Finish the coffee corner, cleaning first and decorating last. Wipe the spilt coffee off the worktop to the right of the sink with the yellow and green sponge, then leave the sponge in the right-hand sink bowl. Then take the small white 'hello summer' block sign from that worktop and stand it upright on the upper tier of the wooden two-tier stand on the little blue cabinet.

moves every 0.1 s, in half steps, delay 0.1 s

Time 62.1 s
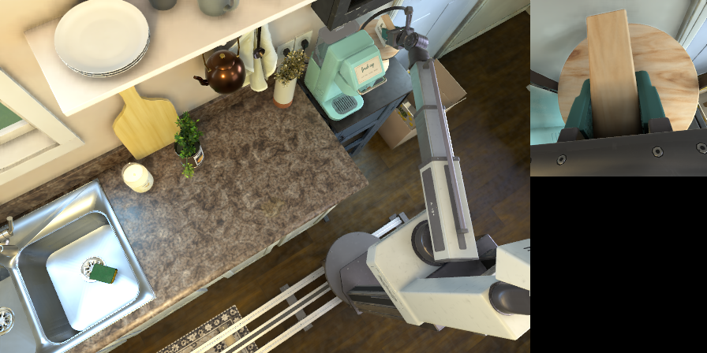C572 R640794510473558577594500533034e654765448

R500504500
R500516500e500516500
R500528500e500530500
R500530500e500532500
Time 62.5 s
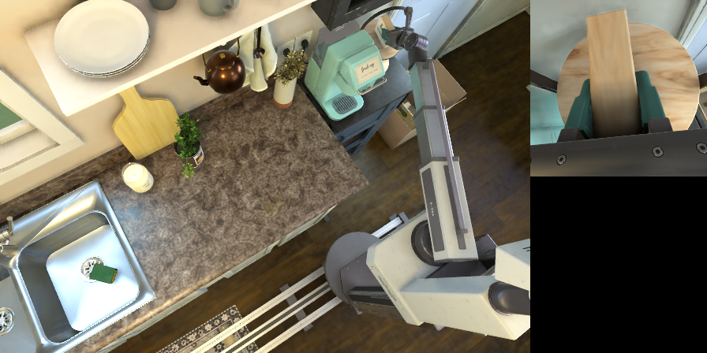C572 R640795510473558577594500533034e654767448

R500518500e500520500
hold
hold
hold
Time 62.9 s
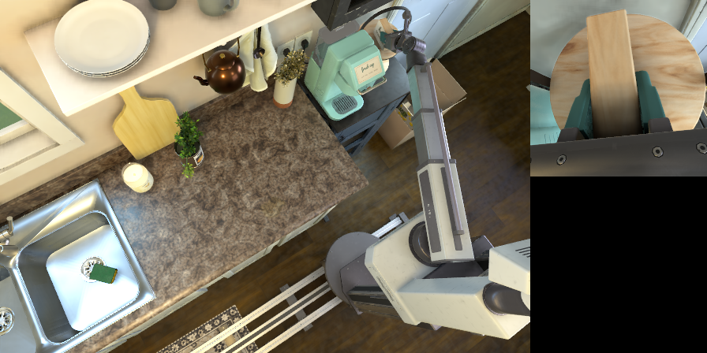C572 R640799510473558577595500533034e654771448

R498502501500500500530
hold
hold
hold
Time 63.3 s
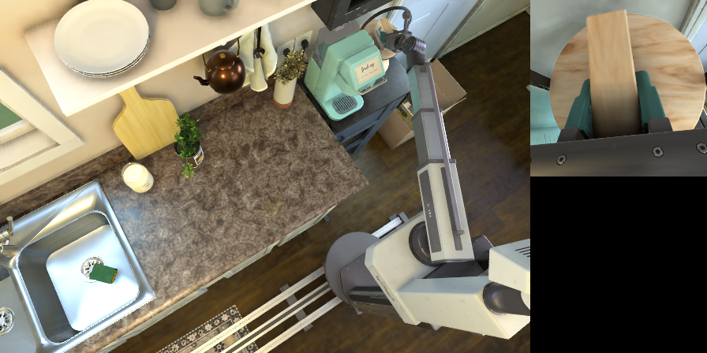C572 R640799510473558577595500533034e654771448

hold
hold
hold
hold
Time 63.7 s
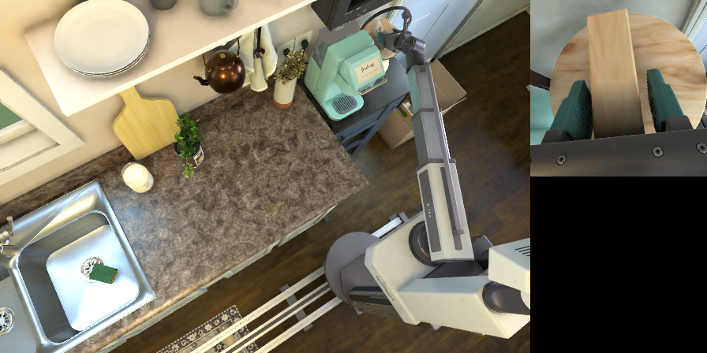C572 R640799510473558577595500533058e654771448

R502500499
R507500481
R514500458
R521500432
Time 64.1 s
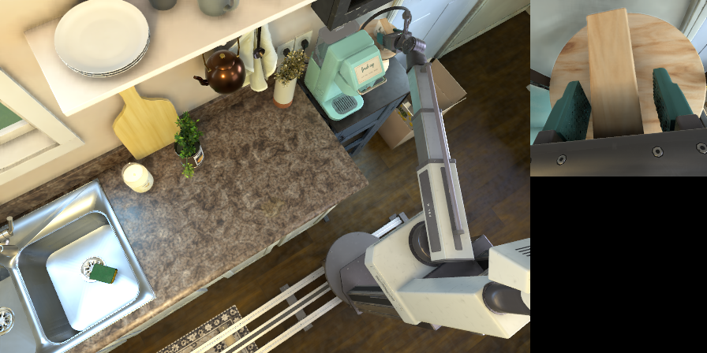C572 R641799509473558577595500533064e654771446

R528500416
R532500412
R532500412
R527502422
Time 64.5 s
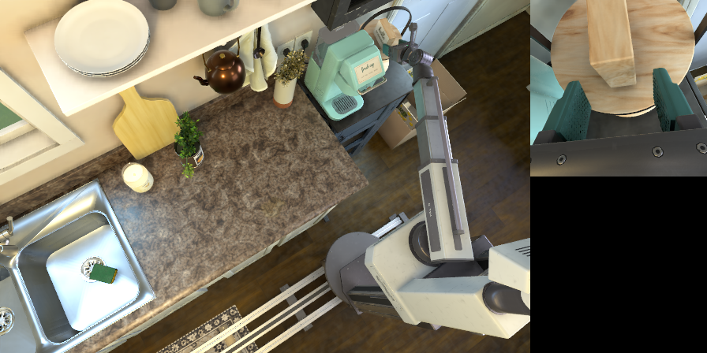C572 R646799493473558577595500533064e659771431

R521502440
R512502467
hold
hold
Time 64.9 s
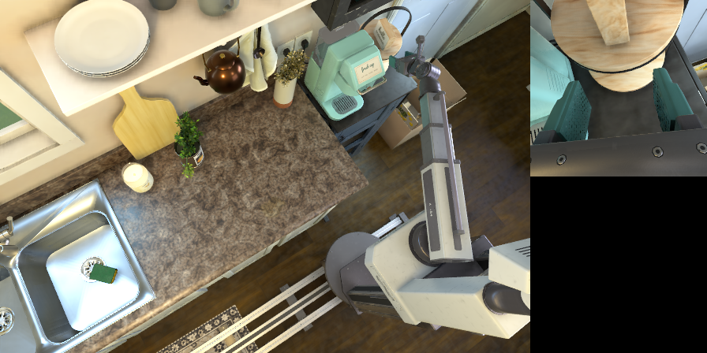C572 R650799480473558577595500533064e663771418

hold
R500500500
hold
hold
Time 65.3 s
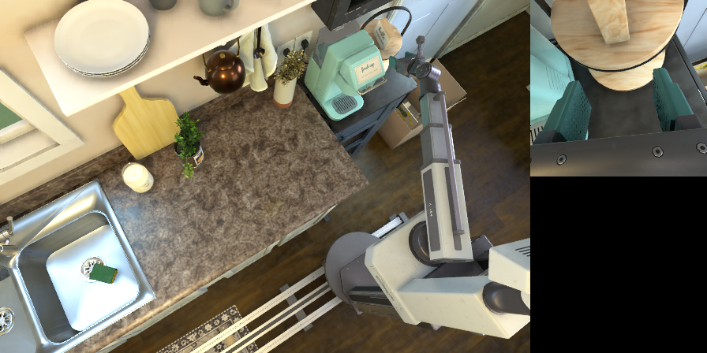C572 R650799480473558577595500533064e663771418

hold
hold
hold
hold
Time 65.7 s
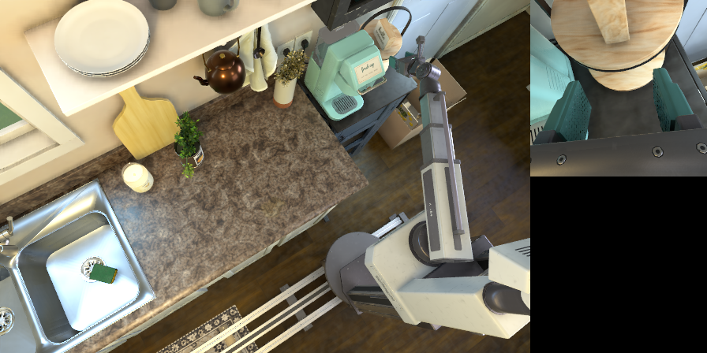C572 R650799480473558577595500533064e663771418

hold
hold
hold
hold
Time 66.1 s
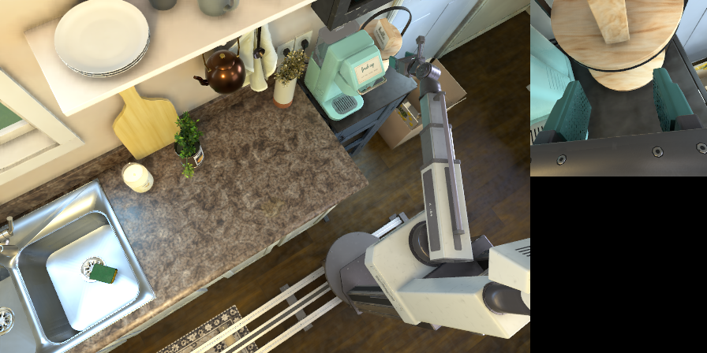C572 R650799480473558577595500533064e663771418

hold
hold
hold
hold
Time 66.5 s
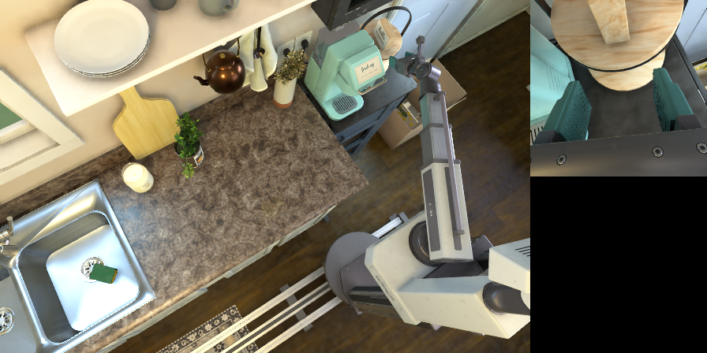C572 R650799480473558577595500533064e663771418

done
